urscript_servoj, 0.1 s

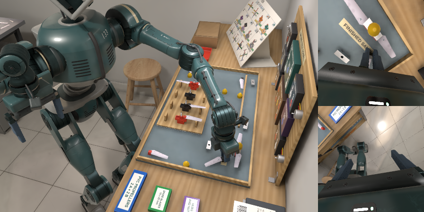R joints 133 78 -97 130 -60 110 -125, 280 -302 1059, 0 0 -100, 4 -100 0, 110. L joints 80 11 -90 46 75 -83 98, 624 147 798, 8 15 -99, 88 -48 0, 11. Torso joints 325. Base. Camera 910 -468 1589, -54 54 -65, 73 69 -3
servoj([2.3179, 1.3529, -1.6989, 2.2697, -1.0421, 1.9151, -2.1828]) # right
rq_move(0) # right
servoj([1.4011, 0.1995, -1.5739, 0.8073, 1.3055, -1.4510, 1.7115]) # left
rq_move(230) # left
set_torso([0.325])
set_base([0.000, 0.000, 0.0000])

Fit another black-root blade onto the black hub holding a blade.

servoj([2.3185, 1.3525, -1.6984, 2.2704, -1.0412, 1.9152, -2.1816]) # right
servoj([1.4302, 0.2548, -1.5603, 0.9160, 1.3095, -1.4943, 1.7374]) # left
rq_move(255) # left
set_base([0.000, 0.000, 0.0004])
